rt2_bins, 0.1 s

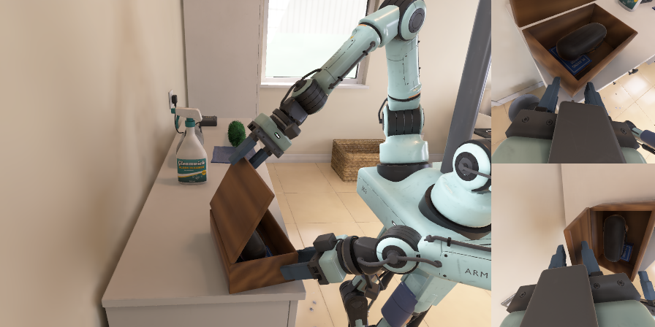R 494 64 214, 71 18 -68, -66 -16 -73, 32. L 384 215 46, 64 -51 -57, -62 -79 0, 49. Camera 532 723 503, -7 -92 -40, -100 7 2

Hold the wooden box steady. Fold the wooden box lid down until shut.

0 120 126 123 129 124 128 178 128 128 128 128 128 128 122
